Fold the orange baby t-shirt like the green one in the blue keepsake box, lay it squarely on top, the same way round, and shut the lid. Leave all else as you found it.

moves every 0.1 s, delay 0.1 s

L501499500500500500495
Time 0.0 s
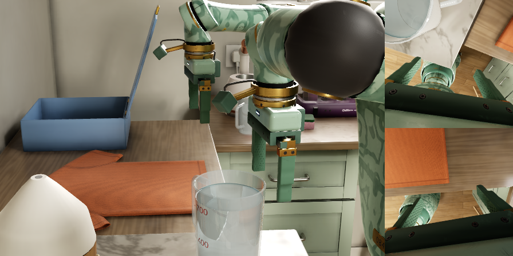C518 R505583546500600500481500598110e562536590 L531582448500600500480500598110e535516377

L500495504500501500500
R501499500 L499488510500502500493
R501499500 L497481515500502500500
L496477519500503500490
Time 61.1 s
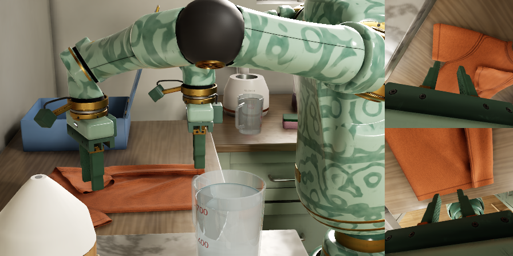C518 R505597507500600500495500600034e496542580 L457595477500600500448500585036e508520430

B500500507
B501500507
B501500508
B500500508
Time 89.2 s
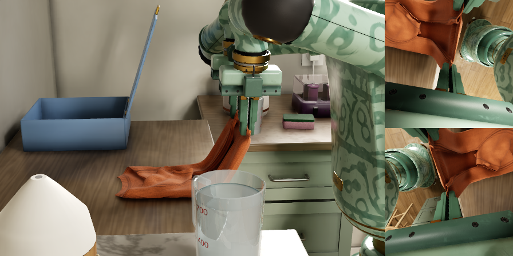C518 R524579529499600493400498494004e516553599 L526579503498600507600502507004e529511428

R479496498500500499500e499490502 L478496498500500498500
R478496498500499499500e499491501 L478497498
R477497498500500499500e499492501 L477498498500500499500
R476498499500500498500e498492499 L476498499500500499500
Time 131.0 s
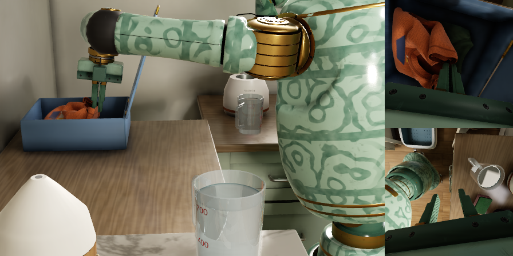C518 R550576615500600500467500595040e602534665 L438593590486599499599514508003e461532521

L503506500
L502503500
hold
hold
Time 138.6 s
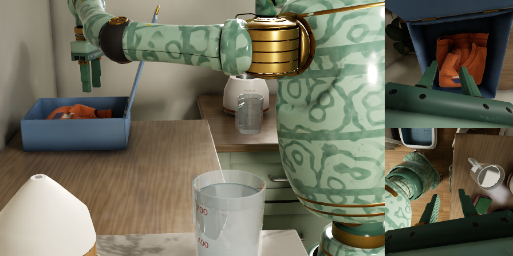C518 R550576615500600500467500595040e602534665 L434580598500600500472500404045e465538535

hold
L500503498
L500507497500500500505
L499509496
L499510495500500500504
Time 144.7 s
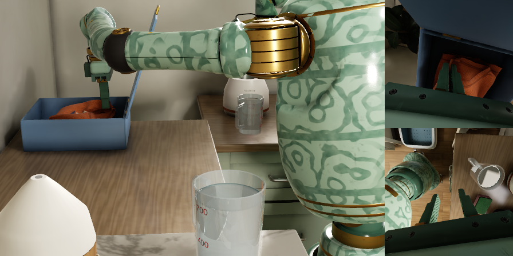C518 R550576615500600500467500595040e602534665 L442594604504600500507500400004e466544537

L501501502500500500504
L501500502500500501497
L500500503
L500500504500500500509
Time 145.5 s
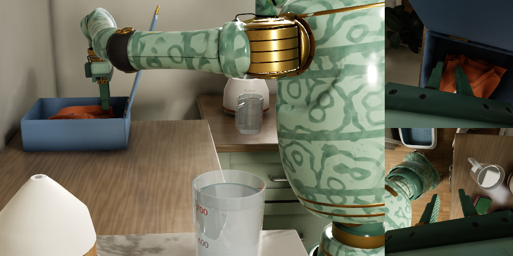C518 R550576615500600500467500595040e602534665 L442595607504600500507500400026e468544540

L500496501
L500493500
L500489500
L499487500
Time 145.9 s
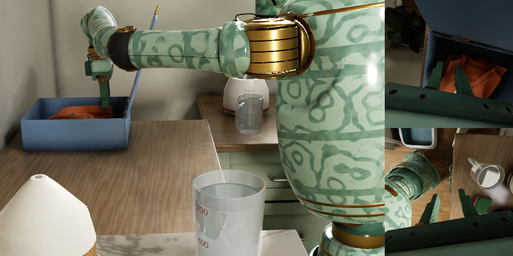C518 R550576615500600500467500595040e602534665 L441594607503600500507500400026e468543541

L499485500
L499485500
L498486499
L497487498
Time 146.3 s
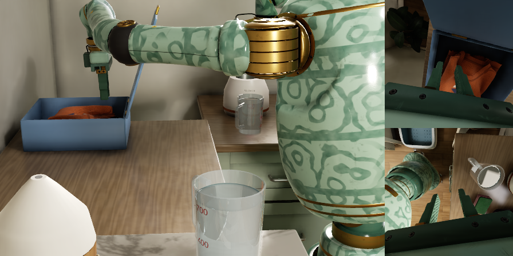C518 R550576615500600500467500595040e602534665 L441588607503600500507500400026e468540542

L495488496500500501500
L493489494
L490489491500500501500
L488489489
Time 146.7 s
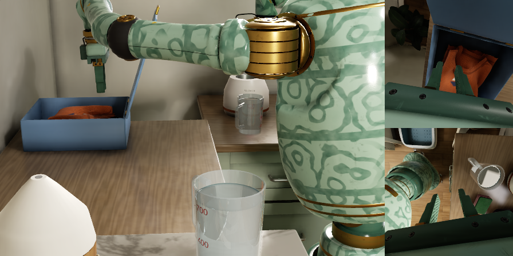C518 R550576615500600500467500595040e602534665 L439583606503600500507500400026e468537541

L487489487500500501500
L485489485
L483490483500500501500
L482490482
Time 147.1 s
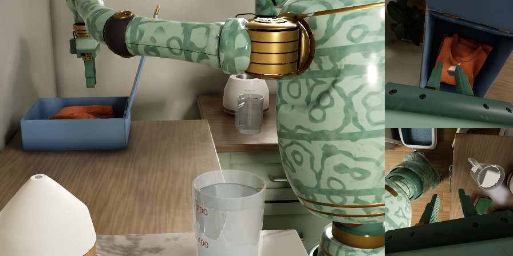C518 R550576615500600500467500595040e602534665 L434579601501600500507500400026e467535538

L481490481500500501500
L481490481
L488494488
hold
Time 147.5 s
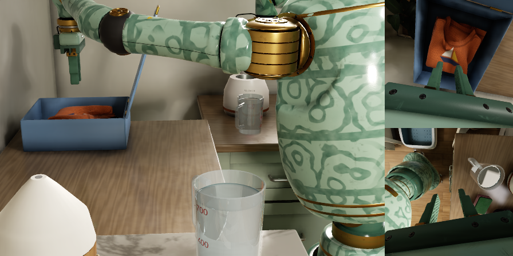C518 R550576615500600500467500595040e602534665 L424574592501600500507500400026e465533535

hold
hold
L498501499500500501506
L496503499500500502514
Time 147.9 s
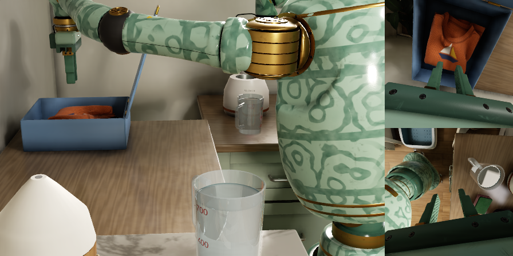C518 R550576615500600500467500595040e602534665 L423574591500600500507500400026e465533534

L494504499500500502500
L494505499500500502511
L494506500500500503500
L493507500500500503511
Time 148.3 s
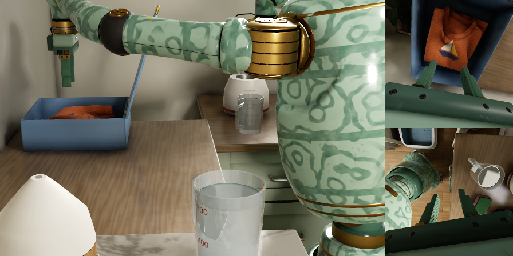C518 R550576615500600500467500595040e602534665 L421576591498600500507500400051e465534535

L493508499500500503500
L493509499500500503513
L493510499500500504500
L494511500500500504513
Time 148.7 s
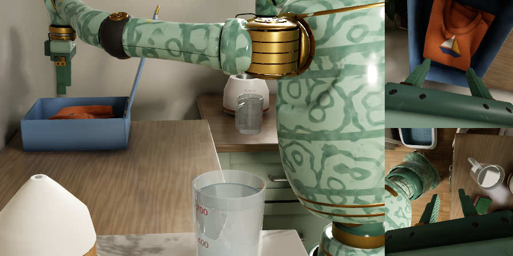C518 R550576615500600500467500595040e602534665 L418579591494600500507500400074e465536535

L494512499500500504500
L495512499500500503507
L496514499500500503500
L498514500e499504497
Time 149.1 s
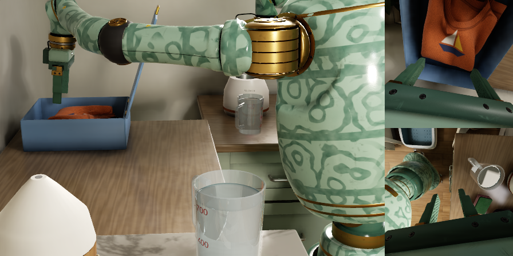C518 R550576615500600500467500595040e602534665 L415585591488599499507500400095e465539534

L499515499500500501500
L499515499500500501503
L500515499
L500513499500500500503
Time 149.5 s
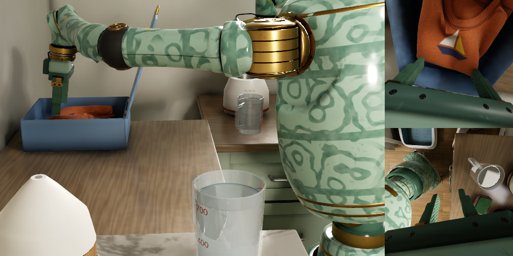C518 R550576615500600500467500595040e602534665 L414592590486599499507500400098e465542533

L500511499
L501510499500500500503
L501508499
L501507499
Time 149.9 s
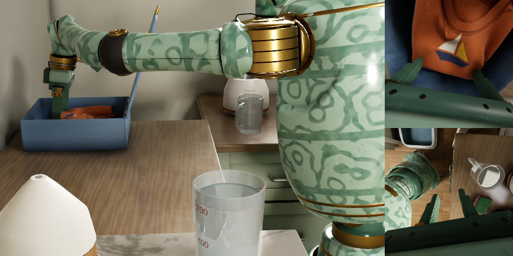C518 R550576615500600500467500595040e602534665 L414597590486599499507500400104e465544533

L501506499
L501506499500500500503
L500505499
L500503499
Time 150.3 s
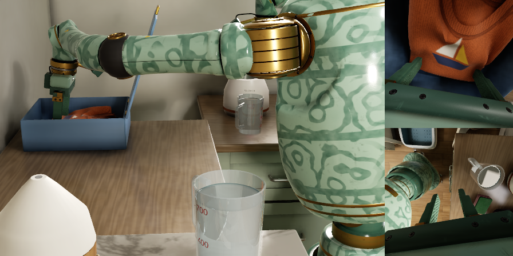C518 R550576615500600500467500595040e602534665 L414600590486599499507500400106e465546533

L501502499
hold
hold
hold
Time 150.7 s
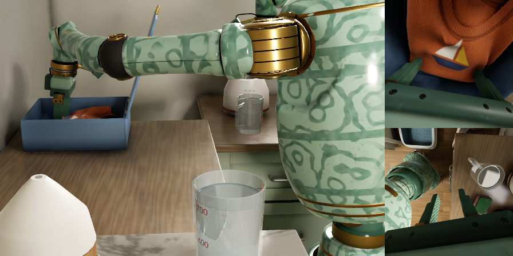C518 R550576615500600500467500595040e602534665 L414601590486599499507500400106e465546532

hold
L500498499
L500493499
L500489500
L501487500
L502484500
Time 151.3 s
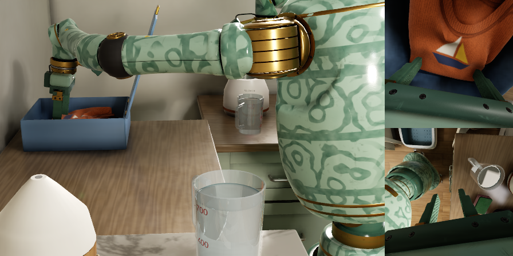C518 R550577615500600500467500595040e602534665 L414598590486599499507500400107e464545532

L501482499
L501481499500499500500
L503481499500498499500
L505480499500498499500
